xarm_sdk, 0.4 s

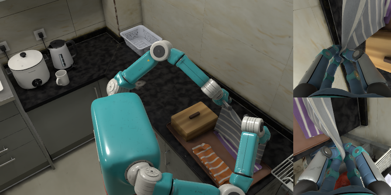R 623 -195 250, 55 15 -82, 65 -70 30, 0, tips 0 -3 123, 7 0 125, 0 8 128, -4 0 127. L 576 70 257, 58 20 -79, -46 -73 -52, 0, tips 0 4 123, 9 0 126, 0 -6 124, -5 0 127. Base. Camera -28 -786 1259, 15 71 -69, 96 -27 -7
right.set_servo_cartesian([622.9, -194.7, 249.9, 160.2, -28.9, 52.5])
right.set_gripper_position(0)
right.move_thumb(0.0, -2.9, 122.8)
right.move_index(6.9, 0.0, 124.9)
right.move_middle(0.0, 8.3, 128.3)
right.move_ring(-4.4, 0.0, 127.2)
left.set_servo_cartesian([576.3, 70.3, 257.4, -146.9, -19.3, -44.3])
left.set_gripper_position(0)
left.move_thumb(0.0, 3.7, 123.2)
left.move_index(8.5, 0.0, 126.0)
left.move_middle(0.0, -5.7, 123.8)
left.move_ring(-4.9, 0.0, 127.1)
base.move(0.0, 0.0, 0.0)

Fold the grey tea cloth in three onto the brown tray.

right.set_servo_cartesian([623.8, -194.6, 248.8, 160.1, -29.0, 52.5])
right.move_thumb(0.0, 30.3, 90.3)
right.move_index(-37.4, 0.0, 71.3)
right.move_middle(0.0, -45.2, 65.4)
right.move_ring(48.8, 0.0, 65.1)
left.set_servo_cartesian([577.3, 70.0, 255.0, -146.8, -19.3, -44.4])
left.move_thumb(0.0, -30.9, 90.6)
left.move_index(-39.1, 0.0, 68.8)
left.move_middle(0.0, 36.1, 71.7)
left.move_ring(44.3, 0.0, 67.0)
